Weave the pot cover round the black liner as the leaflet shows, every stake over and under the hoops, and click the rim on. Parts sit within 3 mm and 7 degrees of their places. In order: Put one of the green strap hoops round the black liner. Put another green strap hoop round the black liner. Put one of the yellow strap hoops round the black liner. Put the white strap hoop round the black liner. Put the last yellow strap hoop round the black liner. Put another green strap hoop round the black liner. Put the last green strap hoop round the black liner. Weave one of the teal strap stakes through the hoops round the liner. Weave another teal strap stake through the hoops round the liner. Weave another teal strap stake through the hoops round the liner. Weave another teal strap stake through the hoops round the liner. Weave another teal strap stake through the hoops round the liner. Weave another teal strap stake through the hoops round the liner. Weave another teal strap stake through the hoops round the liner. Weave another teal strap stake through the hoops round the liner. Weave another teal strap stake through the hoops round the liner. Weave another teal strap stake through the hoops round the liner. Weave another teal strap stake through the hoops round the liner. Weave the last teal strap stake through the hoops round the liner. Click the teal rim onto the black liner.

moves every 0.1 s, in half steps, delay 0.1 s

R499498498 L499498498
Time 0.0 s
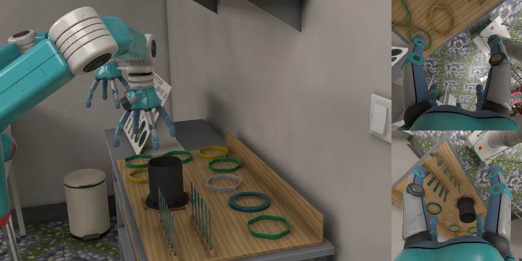C517 R464599544499600500460500592126t500427623i572500623m500572623r428500623e446531476 L428599650500600500541500409126t500573623i573500623m500427623r427500623e359556673

R506508498
R519526496
R532544493 L497496500
R543556491
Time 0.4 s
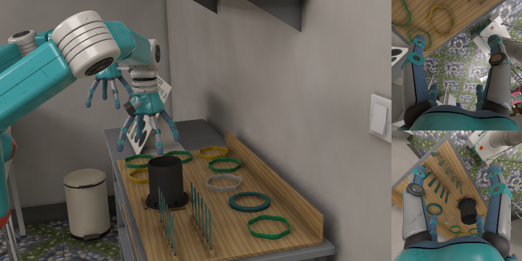C517 R467603544499600500460500592126t500427623i572500623m500572623r428500623e447532476 L428599650500600500541500409126t500573623i573500623m500427623r427500623e359556673

R541552492
R531540495
R518522497
R506508498
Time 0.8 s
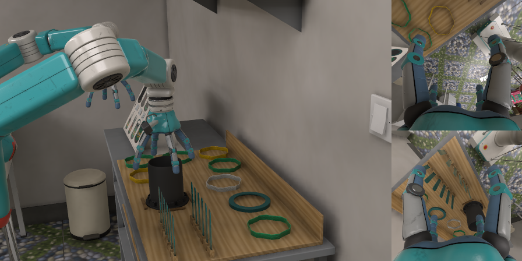C517 R475614542499600499460500592126t500427623i572500623m500572623r428500623e451539477 L428599650500600500541500409126t500573623i573500623m500427623r427500623e359556673

R499498498
hold
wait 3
R496494498
hold
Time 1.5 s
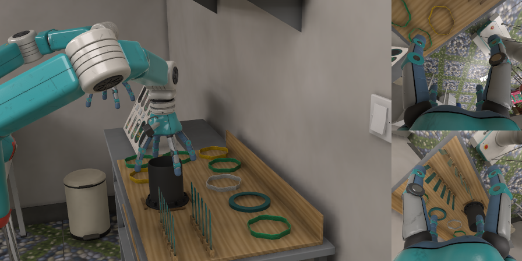C517 R475615542499600499460500592126t500427623i572500623m500572623r428500623e451540477 L428599650500600500541500409126t500573623i573500623m500427623r427500623e359556673

hold
hold
hold
Re507516492
Re515534487
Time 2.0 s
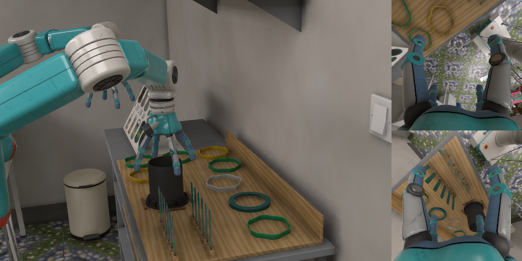C517 R475614542499600499460500592126t500427623i572500623m500572623r428500623e451541476 L428599650500600500541500409126t500573623i573500623m500427623r427500623e359556673

Re517540485
Re515540487
Re514542489
R499496498e514544492
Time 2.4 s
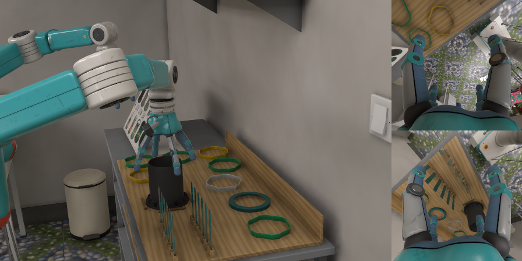C517 R475614542499600499460500592126t500427623i572500623m500572623r428500623e454548474 L428599650500600500541500409126t500573623i573500623m500427623r427500623e359556673

Re511540492
hold
hold
hold
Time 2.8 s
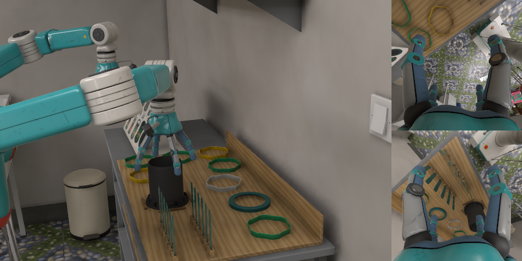C517 R475614542499600499460500592126t500427623i572500623m500572623r428500623e456555472 L428599650500600500541500409126t500573623i573500623m500427623r427500623e359556673

B499500503
B496500512
B491500525
R496494501 B487500537
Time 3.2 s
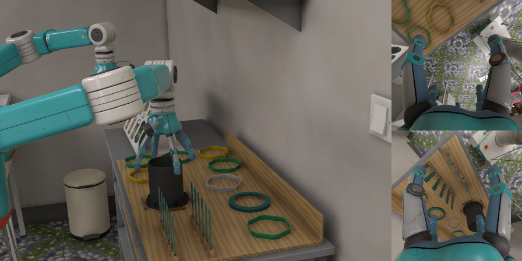C517 R474614544499600499458500591126t500427623i572500623m500572623r428500623e456555473 L425600651500600500543500410126t500573623i573500623m500427623r427500623e357556672

B483501547
R498498501 L497498500 B479502557
L498498501 B477503569
R496498501 L496496501 B475504581
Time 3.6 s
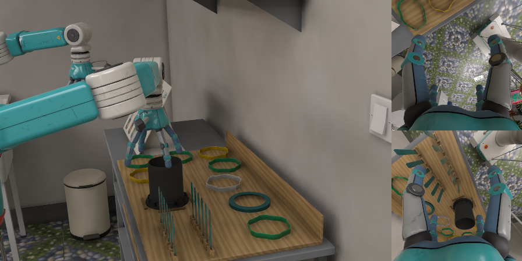C517 R466614555499600499447500585126t500427623i572500623m500572623r428500623e457555482 L403599655500600500554500416126t500573623i573500623m500427623r427500623e336556668

B473506591
L497498500 B472507600
R498496501 B473509602
B475511600
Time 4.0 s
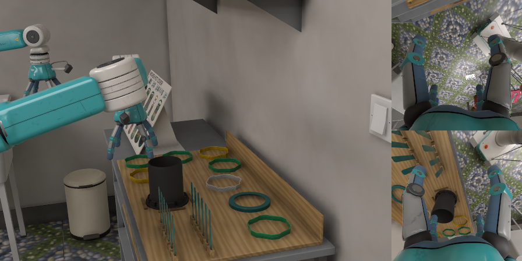C517 R450614571499600499431500573126t500427623i572500623m500572623r428500623e456555497 L369599657500600500569500428126t500573623i573500623m500427623r427500623e302556657

L500498500 B476513597
B479515592
B482517584
B484519576
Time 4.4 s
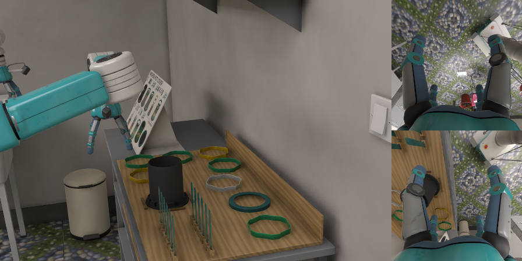C517 R433614586500600499418500558126t500427623i572500623m500572623r428500623e454555515 L337599654500600500582500443126t500573623i573500623m500427623r427500623e270556640

R502500499 B487521566
L502496499 B491522554
R502498499 L503498500 B496524539
B502525522
